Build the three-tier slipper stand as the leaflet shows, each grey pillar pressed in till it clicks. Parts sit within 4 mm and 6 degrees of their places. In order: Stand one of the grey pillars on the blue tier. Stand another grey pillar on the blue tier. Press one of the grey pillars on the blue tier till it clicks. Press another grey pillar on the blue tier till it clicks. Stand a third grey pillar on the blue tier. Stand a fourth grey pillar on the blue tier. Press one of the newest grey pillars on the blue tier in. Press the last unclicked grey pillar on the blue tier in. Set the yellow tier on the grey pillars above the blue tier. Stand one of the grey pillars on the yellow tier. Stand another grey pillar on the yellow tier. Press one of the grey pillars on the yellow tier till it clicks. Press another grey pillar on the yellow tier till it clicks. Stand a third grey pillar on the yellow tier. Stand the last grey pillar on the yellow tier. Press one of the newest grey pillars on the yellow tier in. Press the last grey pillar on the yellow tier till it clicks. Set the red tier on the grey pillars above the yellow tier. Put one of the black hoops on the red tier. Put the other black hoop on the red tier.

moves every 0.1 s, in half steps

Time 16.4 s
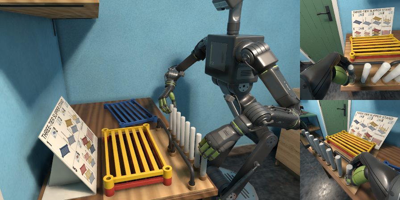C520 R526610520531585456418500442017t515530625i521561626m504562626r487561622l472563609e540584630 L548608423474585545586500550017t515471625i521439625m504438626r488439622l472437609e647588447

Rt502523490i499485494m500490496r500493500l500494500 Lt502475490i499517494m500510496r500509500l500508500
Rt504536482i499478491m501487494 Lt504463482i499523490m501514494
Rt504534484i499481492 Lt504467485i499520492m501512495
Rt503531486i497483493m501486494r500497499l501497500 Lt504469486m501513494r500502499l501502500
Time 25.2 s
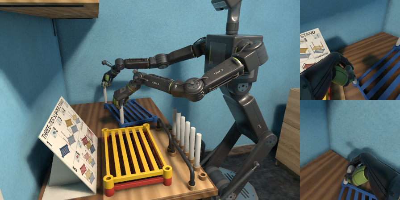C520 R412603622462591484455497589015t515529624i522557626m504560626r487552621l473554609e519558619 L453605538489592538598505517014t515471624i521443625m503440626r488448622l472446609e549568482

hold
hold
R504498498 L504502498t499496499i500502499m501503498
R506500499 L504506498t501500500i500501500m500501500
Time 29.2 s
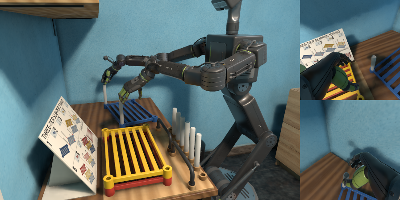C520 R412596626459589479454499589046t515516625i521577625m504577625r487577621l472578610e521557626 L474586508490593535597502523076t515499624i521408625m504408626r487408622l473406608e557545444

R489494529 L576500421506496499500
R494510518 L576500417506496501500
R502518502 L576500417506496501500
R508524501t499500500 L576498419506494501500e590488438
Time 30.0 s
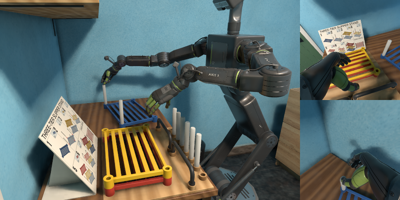C520 R412598629457587476454501589045t522517624i521577625m504577625r487578621l472580609e520556625 L508586473486590541595501531076t515499624i521408625m504408626r487408622l473406608e598542418

R502530502t487500500 L570508424504496500500
R500516502t486500500 L570508424504496500500
R498500502t485499499 L570510424506494501500
R498488502t487498499 L572514425506494501500
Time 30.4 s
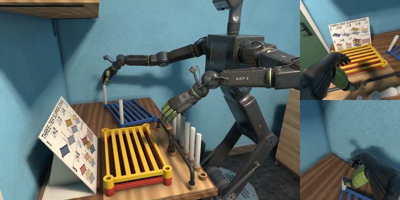C520 R411597629458588477454501589044t514518624i521577625m504577625r487578621l472580609e520555624 L523589456483588544594500535076t515499624i521408625m504408626r487408622l473406608e622537415

R502480502504502498500t489497499 L576516423504496500500
R506482503t494498500 L578516425504496502500
Rt505499501 L578520425504494502500
Rt509500501 L571522427504494500500
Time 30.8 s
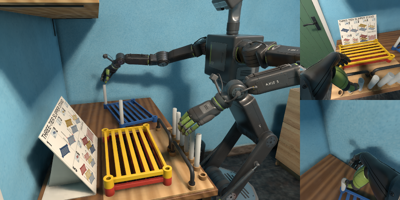C520 R411595629458588478454500589047t509515624i521577625m504577625r487578621l472580609e520554625 L539593440480587546592501539076t515499624i521408625m504408626r487408622l473406608e641528418

R502498500t508501501 L563522432504496500500e549482517
L547516448
L533508467502498500500
L520504484
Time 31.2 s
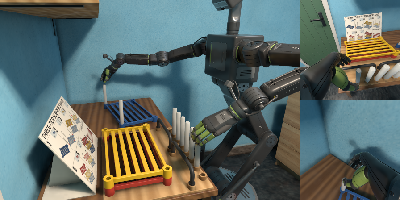C520 R411595629458588479454500589046t515516625i521577625m504577625r487578621l472580609e519554624 L548597430479586547591500541076t515499624i521408625m504408626r487408622l473406608e650525421

hold
hold
hold
hold
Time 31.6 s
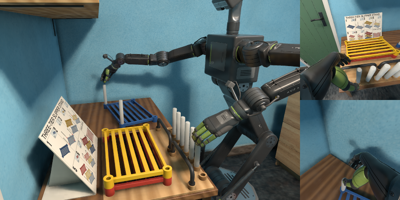C520 R411595629458588479454500589046t515516625i521577625m504577625r487578621l472580609e519554624 L548597430479586547591500541076t515499624i521408625m504408626r487408622l473406608e650525422

hold
R502498504 L502498504
R500500504 L499500506
hold
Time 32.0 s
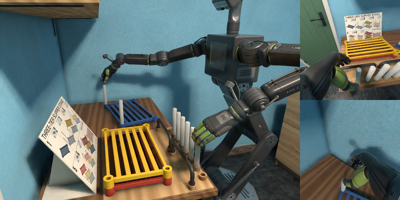C520 R411595629458588479454500589046t515516625i521577625m504577625r487578621l472580609e519554624 L548597430479586547591500540076t515499624i521408625m504408626r487408622l473406608e650525421

R502498502
hold
hold
R513478489500494500500t500488500i500512500m500512500r500512500l500511499 L499512512t500488500i500512500m500512500r500512500l500511502
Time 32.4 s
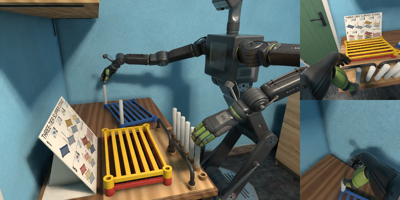C520 R411595629459588478454500589047t515516625i521577625m504578625r487578621l472580609e519554624 L548597430479586547591500541074t515498624i521409625m504409626r487408622l473407608e650525421

R526462476500488500500t500485500i500515500m500515500r500515500l500514498 L494528522
R549474454498480500500 L492538525t500489500i500511500m500512500r500512500l500512500
R567494434498470500500e546536565 L492540525t500490500i500512500m500513500r500512500l500510500
R576504425498464500500e548530563 L494532524t500490500i500512500m500513500r500512500l500511500
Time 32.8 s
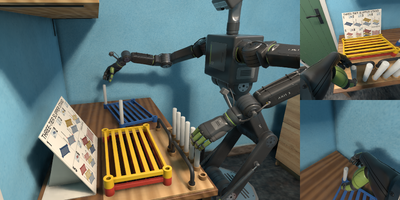C520 R422590618462588471439500579075t515502625i521592625m504592625r487593621l472593607e526560635 L546606436480586548592499540041t515483625i521426626m504427626r487426622l473424609e645527419

R578506421496462500500 L496524520t500491500i500513500m500513499r500513500l500512500
R578506419496462500500 L497512510t500490500i500512500r500512500l500511500
R578506419498464500500 Lt500489500i500506500m500506500r500506500l500505500
R576506421498464500500 Lt500495500m499500500r500504500l500504500
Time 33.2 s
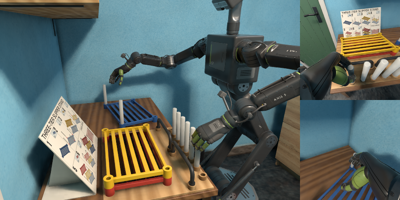C520 R439591600471587461420500561076t515501625i521592625m504592625r487593621l472594607e535565645 L545609438479586548591500540018t515471625i521438626m504437626r487438622l473436609e642528418

R574506423496464500500 Lt501488496i500508497m500505498r500506500l500506500
R574506421496462500500e522504520 Lt502473489i499518493m500510496l500507500
R574504421496462500500e517502516 Lt504463481i499523490m501513495
R576504421498464498500e513504511 Lt504467484i499521491
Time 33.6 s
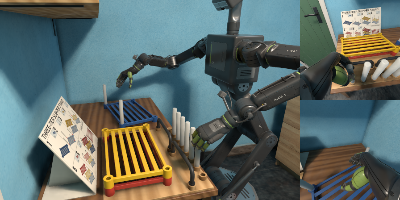C520 R456593583483587453407502537076t515501625i521592625m504592625r487593621l472594607e540566650 L545608437479586547591500541010t515465623i527445624m504436626r487444622l472443609e642528418

R576506421498464498500 Lt503475489i496515494r500502500l500501500
R574504421498464500500 Lt505476490m501518493
R574506421496464500500 Lt505482494i495509497m501516494
R574506423496464500500 Lt506482493m501514495
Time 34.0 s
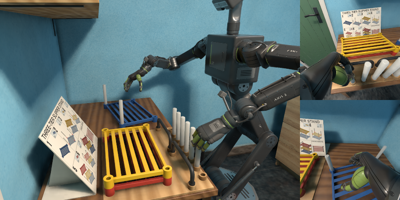C520 R472594565496586449401502511076t515501625i521592625m504592625r487593621l472594607e542568650 L545608437479586547591500541010t515466623i522446624m505437626r487446622l472443609e642528418

R574504423498464500500 Lt505484494i498506497m500513495
R574504423498464500500 Lt503489496i499502499m500509497
R574506421498464500500e490512479 Lt500489497i499502500m500513496r501504498l500503500
R574504421498464500500e486512475 Lt498489497
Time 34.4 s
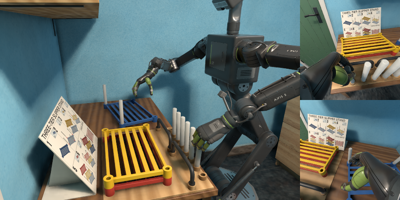C520 R489595548510585449401502484076t515501625i521592625m504592625r487593621l472594607e541572646 L545608437479586547591500540006t518465623i520448623m504439625r488446622l472445610e642528418

R574502421496464500500e485516468 Lt498487495i500503499m500513495
R572504423496464500500 Lt498486496i500502500m501510497r500502499l500501500
R574504421498464500500 Lt497491497i500499501m501509497
R574504421498466500500 Lt496493498i500497501m501508497
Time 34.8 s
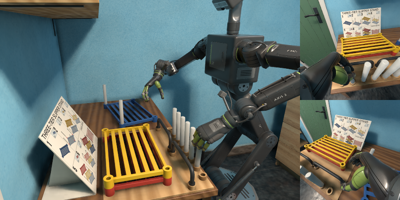C520 R506597530524584452409501458076t515501625i521592625m504592625r487593621l472594607e537576637 L545608437479586547591500541006t518465623i521448624m504439626r487447621l472447610e642528418

R574504423498466500500 Lt496496499i500497501m500508497r500501500
R570504424498466502500 Lt496499500i500499500m500507498
R565502430498468502500 Lt496499500m500506498
R551502447498476500500
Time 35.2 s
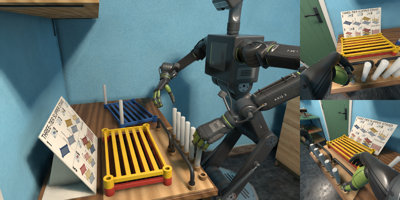C520 R521598515534584458422500437076t515501625i521592625m504592625r487593621l472594607e534580625 L545608437479586547591500541010t517468624i521447624m504441626r487448621l472447610e642528418

R536500465498484500500 Lt497498500i500499501m500504499
R517498486498492500500 Lt498498499
R506498499 Lt498498499m501503499
Li500499500
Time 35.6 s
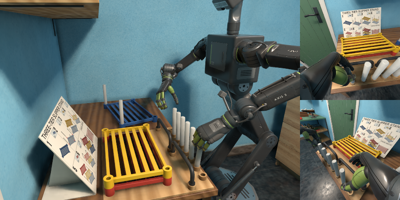C520 R524598511536584459425500433076t515501625i521592625m504592625r487593621l472594607e533581621 L545608437479586547591500541011t516470624i521446625m504441626r487448621l472447610e642528418

hold
Lt499498500
hold
R502502500t500505500i500493500m500494500r500494500l500490502 Lt499498500m500502500
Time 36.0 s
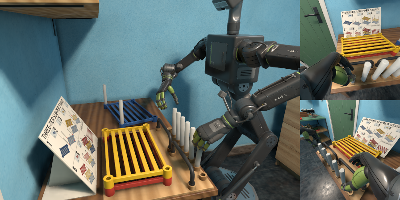C520 R524598511536584459425500434075t515501625i521591625m504592625r487592621l472593607e533581621 L545608437479586547591500541012t516470625i521445625m504441626r487448621l472447610e642528418

R509514495t500511500i500487500m500488500r500487500l500482502 Lt500499500m500501500
R513528487i500487500m500488500r500488500l500484501 Lt500501500i500499500m500499500r500499500l500499500
R516538483t500510500i500488500m500488500r500488500l500488500 Lt500503500i500497500m500497500r500496500l500496500
R518540484t500510500i500488500m500488500r500488500l500488500e511518487 L502496500t500505499i500494500m500495499r500494500l500494500
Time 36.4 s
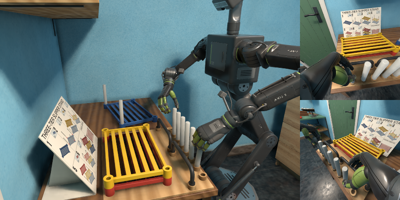C520 R527605508537584459425500433046t515514625i521574625m504576625r487576622l472572609e535584619 L545609437479586547591500540016t516472625i521443625m504439626r487445621l472444609e642528418

R517534486t500509500i500488500m500488500r500488500l500488500e509514489 L505482494t500515499i500481500m500485499r500482500l500478500
R513524491t500510500i500488500m500488500r500488500l501495500 L507468487t499524499i500471500m500478500r500469501l500475501
R506514497t500511500i500495500m500489500r500490500l501496500 L510458483t499522500i500472500m500475500r500473501l500473499
Rt500512500i500495500m500495500r500495500 L512456481m500482500l500482497
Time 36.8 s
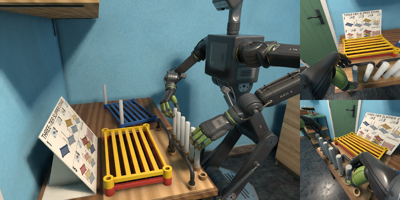C520 R529610506536584459425500434020t515527625i521562625m504561626r487562622l473563609e537586617 L547602434479586547591500541069t515496624i521412626m504413626r487414623l471413610e646526420

Rt500505498i499496499r500497500l500498500 L509464487t500505500r500490499l501490497
Rt501517494i499488496m501495497r500494500l500495500 L507474491r500494499l501496498
Rt503530487i499481493m501489495 L502484496
Rt504532486i499481493m501489495
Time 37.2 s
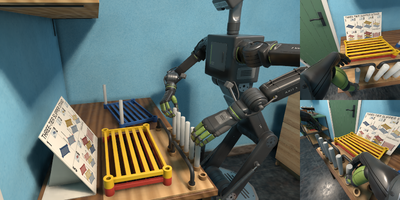C520 R529610506536584459425500434014t515531623i522559625m504561625r487556622l473558609e537586617 L548598431479586547591500540076t515499624i521408625m504407625r487407622l473409609e649524421

Rt503527489i499484494m500489496r500498500l500498500
Rt503525490 L502498502
Rt503523491i499485494
Rt503520493i498486495m501490496
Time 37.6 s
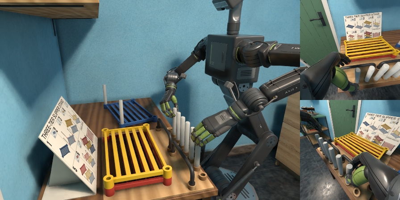C520 R529610506536584459425500434014t515531623i522559625m503561625r487555622l472557609e537586617 L548598431479586547591500540076t515499624i521408625m504407625r487407622l473409609e649524421

Rt503518494i498488496m501491496
Rt503516495i499489496m501492497
R502498502t502514496i500490497
Rt502513496m501493497
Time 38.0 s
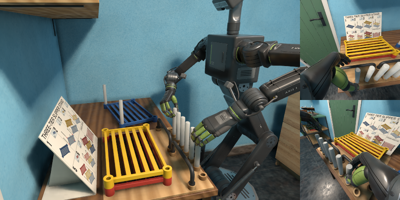C520 R529610506536584459425500434015t515530624i522559626m504561625r487554622l472557609e537586617 L548598431479586547591500540076t515499624i521408625m504407625r487407622l473409609e649524421

R502494502t502513496i499491497 L502500504t500494500i500506500m500506500r500506500l499505501
R502472502t502512496i499492497 L499512512t500488500i500512500m500512500r500512500l499512501
R499448506500502500500t502513496 L494524520t500488500i500512500m500512500r500512500
R491440527500510500500t502515496i499491497 L494532524t500489500i500512500m500512500r500512500
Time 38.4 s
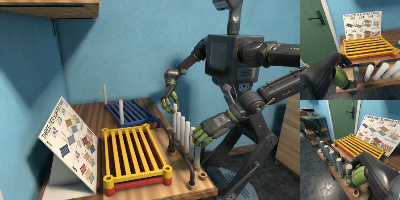C520 R528603507536584458424500435015t515530624i521559625m504560625r487554622l473557609e535585617 L547602434479586547591500540052t515487624i521421625m504420625r487419622l472422610e647525420

R481444550500520500500t502518494i499490496 L494534524t500490500i500512500m500512500r500512500l500507499
R471458574502528500500t502521493i499488496m500492497 L496528522t500490500i500512500m500512500r500512500l500509499
R467472589502534500500t502523492i499487495 L496520516t500490500i500512500m500512500r500512500l500510500
R465478593500538498500t503526490i499485494m500491496 L499508510t500490500m500511500r500511500l500510500
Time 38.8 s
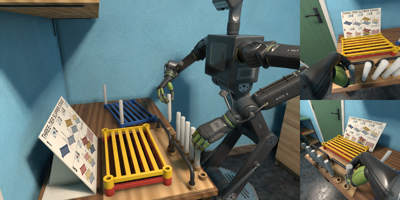C520 R521595523526584452411501454014t515531624i521559625m504561625r487554622l473557609e537582628 L546608437479586548591500540024t515475625i521436626m504435626r487435622l472432609e643527419

R465478593500538500500t503526490i499484494m500490496 Lt500489500i500506500m500506500r500505500l500505500
R465478593502538500500t503525491i499485494e524474567 Lt500497499i500503499m500502499r500503500l500504500
R463478593502538500500t502523492m501491496e524468567 Lt502482493i500512496m500505497r500505500l500506500
R463478591500536500500t502521493i498487495 Lt504467485i499520492m500510495
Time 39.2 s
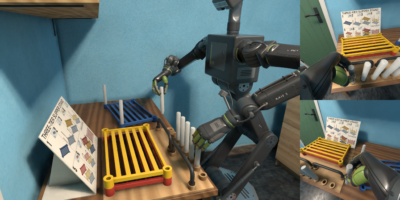C520 R512590542511584447402501481014t515531624i522559625m504561625r487554622l473557609e542577643 L546608437479586547591500541015t515469624i521439625m504439625r487442622l472440609e642527418

R463480593500538498500t502518494i498488495m501492496 Lt505462481i499523490m500511495
R465480593502538498500t501514496i498490496m501493497 Lt504466483
R465478591502538500500 L502498502t504473489i498520493m501511496r500502500l500502500
R463478591502538500500t502517495 Lt504478492i495517494
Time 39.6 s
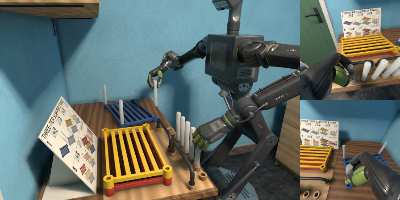C520 R503586562496585447400501509015t515530624i521559625m504560625r487554622l473557609e548569655 L546608437479586547591500541013t514467623i524440626m504438625r487445622l472443609e642527418

R463478591502536500500t502515496i500491497 Lt505480493i495516494
R463478591502536500500t501513496i500492497m500494497e524452543 Lt505483494i497514494m500510496
R463480591500538500500t501514496e524450539 Lt504485495i498512495m500507497
R465480589500538500500i499491497 Lt504487496i498510496
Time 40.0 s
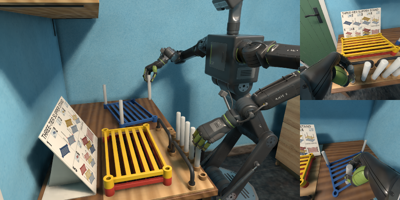C520 R494581582482585451407502537015t515530624i521559625m504560625r487554622l473557609e554560664 L546608437479586547591500540014t515469623i522440625m503439625r487445622l472444609e642527418

R465482591502538500500t501516495i499490497 Lm501506498
R463490591502538498500t501517494m500493497 Lt503486496
R463496589502538500500i499489496 Lt503484495i499511496
R463502589502538500500t501517495 Lt503483495
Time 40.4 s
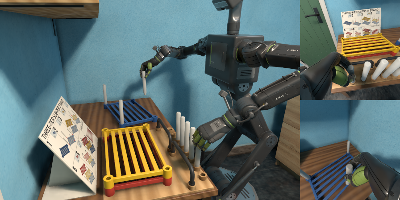C520 R485580601469586459421501562014t515530624i521559625m503560625r487554622l473557609e559552670 L546608437479586547591500541015t515470624i521440625m503440625r487445622l472444609e642527418

R461508589502538500500t501516495 Li499512496
R461514589500538500500t502518494
R463522589500538500500t502518495
R463530589502538500500
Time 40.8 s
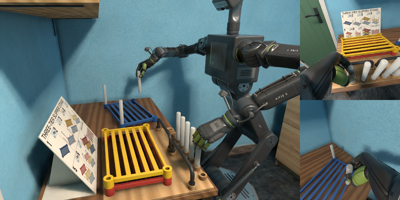C520 R476584621459586469442501581015t515530624i521559625m503560625r487554622l473557609e562549672 L546608437479586547591500541015t515469624i521440625m503440625r487445622l472444609e642527418

R462534585502538500500t502520494i499488495m501492497e494512495
R464536581502536500500t502522493i499487495
R469534573502532500500
R474530564502528498500t502520493 Lt502484495i500511496
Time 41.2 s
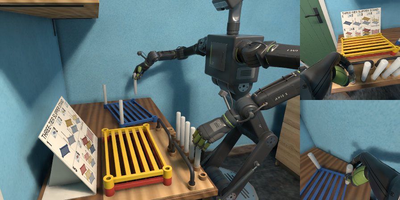C520 R467592638453587482464500593014t515531624i521559625m504561625r487554622l473557609e560552670 L546608437479586547591500541015t515470624i521440625m503440625r487445622l472444609e643527418

R477526554502524500500t501519493
R482526540500518500500t501518494i499488496
R489528527500512500500t500511497i500492497m500494497
R494528516502508500500
